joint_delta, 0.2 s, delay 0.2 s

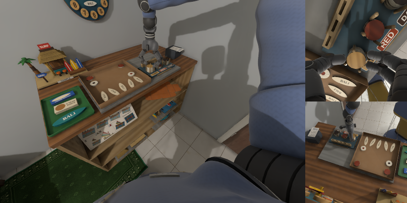R joints 124 27 -123 94 -72 28 -83, 824 -168 74, 1 0 -100, -56 -83 -1, 47, tips 0 -35 158, 15 34 160, -15 35 160. Torso joints 461. Base. Camera 134 -23 455, 65 -15 -74, -23 -97 0

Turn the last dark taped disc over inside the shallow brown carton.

R508461523492488521518501t500500500i500501501m500500500 B500500500
